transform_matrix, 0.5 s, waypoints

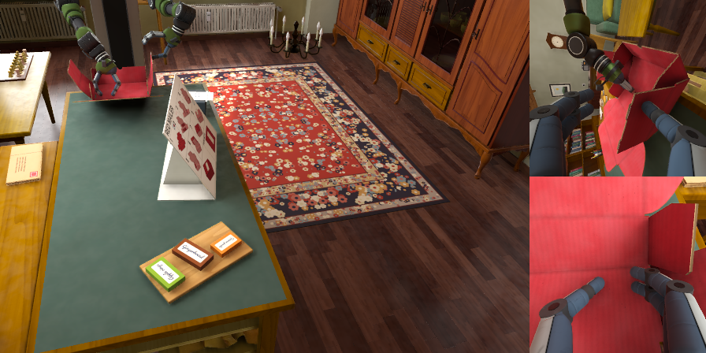R 562 -67 22, 61 -11 -78, -1 -99 12, 36, tips 0 -27 145, 12 25 147, -12 26 146. L 462 149 177, 15 -91 -38, -6 38 -92, 66, tips 0 43 145, 12 -41 147, -12 -41 147. Base. Camera 2434 101 942, -75 25 -61, 27 96 6
right matrix: 0.789 -0.014 0.614 0.562 0.065 -0.992 -0.106 -0.067 0.611 0.123 -0.782 0.022; gripper: 0.036; thumb: 0.000 -0.027 0.145; index: 0.012 0.025 0.147; middle: -0.012 0.026 0.146
left matrix: -0.986 -0.060 0.154 0.462 -0.166 0.378 -0.911 0.149 -0.003 -0.924 -0.383 0.177; gripper: 0.066; thumb: 0.000 0.043 0.145; index: 0.012 -0.041 0.147; middle: -0.012 -0.041 0.147
base: 0.000 0.000 0.000

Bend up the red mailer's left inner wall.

right matrix: 0.803 -0.003 0.596 0.557 0.076 -0.991 -0.108 -0.070 0.591 0.132 -0.796 0.006; gripper: 0.038; thumb: 0.000 -0.028 0.147; middle: -0.012 0.029 0.148
left matrix: -0.986 -0.061 0.153 0.462 -0.165 0.370 -0.914 0.041 -0.001 -0.927 -0.375 0.163; gripper: 0.065; thumb: 0.000 0.041 0.145; index: 0.012 -0.040 0.147
